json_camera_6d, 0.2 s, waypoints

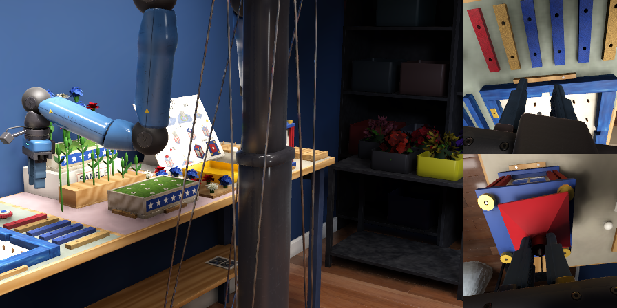R 129 -204 2507, 7 93 35, -86 -12 49, 19. L -531 77 1713, -6 98 21, 59 21 -78, 33. Base. Camera 1425, 0 -98 -21
{"right": {"position": [0.129, -0.204, 2.507], "rotation": [-0.503, 0.334, -0.797, -0.862, -0.120, 0.493], "gripper": 0.019}, "left": {"position": [-0.531, 0.077, 1.713], "rotation": [0.806, -0.077, 0.587, 0.588, 0.208, -0.781], "gripper": 0.033}, "base": [0.000, 0.000, 0.000]}

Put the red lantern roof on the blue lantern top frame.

{"right": {"position": [0.151, -0.199, 2.516], "rotation": [-0.568, 0.318, -0.759, -0.819, -0.129, 0.559], "gripper": 0.013}, "left": {"position": [-0.531, 0.077, 1.713], "rotation": [0.806, -0.077, 0.587, 0.588, 0.208, -0.781], "gripper": 0.033}, "base": [0.000, 0.000, 0.000]}
